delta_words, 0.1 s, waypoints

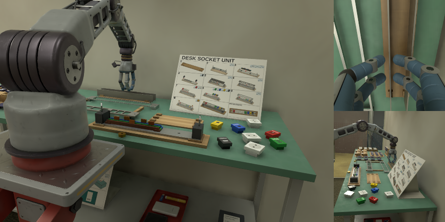R -210 252 1198, 0 100 0, 29 0 96, 12, tips 18 -14 146, 18 14 146, -18 14 146, -18 -14 147. Base. Camera 322, 1 30 95, 100 -4 0

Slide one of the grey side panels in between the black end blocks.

R down 13 open 1t500500500i500500500m500500500r500501499
